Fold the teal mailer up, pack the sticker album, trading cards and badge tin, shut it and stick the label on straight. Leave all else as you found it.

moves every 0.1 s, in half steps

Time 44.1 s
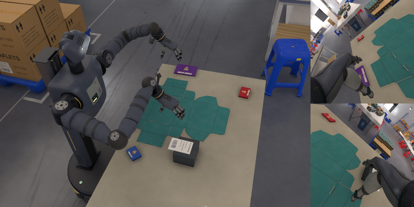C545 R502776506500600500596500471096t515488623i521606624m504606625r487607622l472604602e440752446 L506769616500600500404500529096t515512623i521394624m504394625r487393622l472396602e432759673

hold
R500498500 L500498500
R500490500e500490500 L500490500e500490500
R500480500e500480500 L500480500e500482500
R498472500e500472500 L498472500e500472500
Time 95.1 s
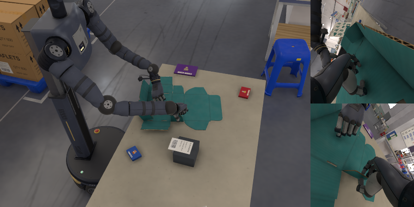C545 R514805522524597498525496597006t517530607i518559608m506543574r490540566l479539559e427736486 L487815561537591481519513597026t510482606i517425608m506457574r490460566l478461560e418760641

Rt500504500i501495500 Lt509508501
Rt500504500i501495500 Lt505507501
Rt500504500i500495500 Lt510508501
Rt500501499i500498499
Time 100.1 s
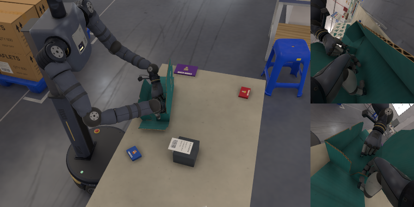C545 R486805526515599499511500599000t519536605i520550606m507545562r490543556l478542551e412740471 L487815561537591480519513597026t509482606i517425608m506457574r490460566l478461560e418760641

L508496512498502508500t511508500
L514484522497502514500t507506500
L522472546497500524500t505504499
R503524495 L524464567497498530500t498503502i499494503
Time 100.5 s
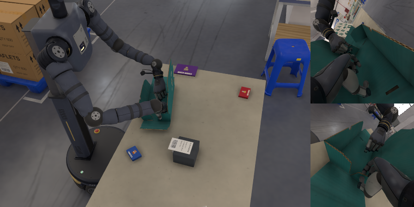C545 R488806526515599498511500599000t519536605i519550607m507546561r490543556l478542551e412740471 L489810568526595480518516597033t519489608i516425608m506457574r490460566l478461560e421758644

L517468578500490529500t496504509i499491511
L509476576501480523500t495504511
L509482570502470517500i500495507
L510484564502464511500i500497503
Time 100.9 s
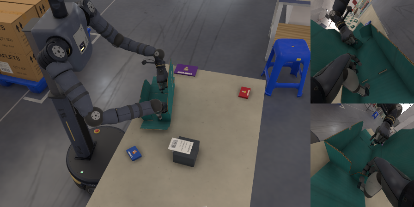C545 R488806526515599498511500599000t519536605i519550607m507546561r490543556l478542551e412740471 L491804584514598483499517599042t515493619i515415619m506457574r490460566l478461560e421755654

L509484560503462507500e462502539
L509484558503462507500
L509490549502462509500
L509496541502464509500
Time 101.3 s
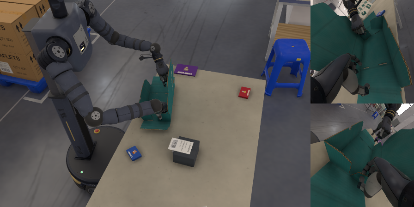C545 R488806526515599498511500599000t519536605i519550607m507546561r490543556l478542551e412740471 L492801597513599489470515594043t515493619i515414620m506457574r490460566l478461560e413755662

L508500528502464509500
L507502522504462509500
L506504518504462509500
L506504518504462509500
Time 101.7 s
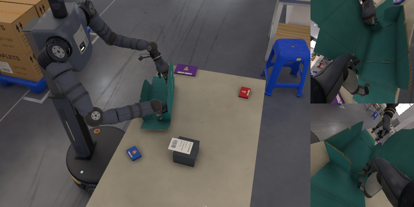C545 R488806526515599498511500599000t519536605i519550607m507546561r490543556l478542551e412740471 L493801602509599494444510582043t515493619i515414620m506457574r490460566l478461560e408756663

L506504518502462509500
L506504518502462509500
L502506519504464509500
L494506517502464509500e469518474
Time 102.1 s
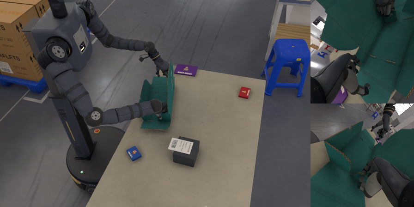C545 R488806526515599498511500599000t519536605i519550607m507546561r490543556l478542551e412740471 L492801607504600497423505564043t515493619i515414620m506457574r490460566l478461560e404758661

L476510515503462507500
L460514513503462503500
L452514514502462502500
L451514515502462502500
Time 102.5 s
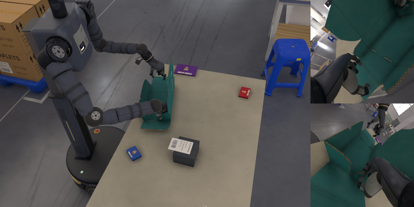C545 R488806526515599498511500599000t519536605i519550607m507546561r490543556l478542551e412740471 L484803610502600498409502542043t515493619i515414620m506457574r490460566l478461560e391762655

L452516514502462502500
L450514511503462503500
L438512502502472502500
L429508496502484502500e425492487
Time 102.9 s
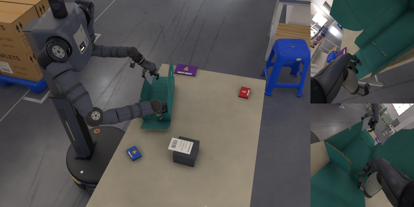C545 R488806526515599499511500599000t519536605i519550607m507546561r490543556l478542551e412740471 L470806612501600499401501516043t515493619i515414620m506457574r490460566l478461560e374764647

L452504495502492502500e454490502
hold
hold
L505504497
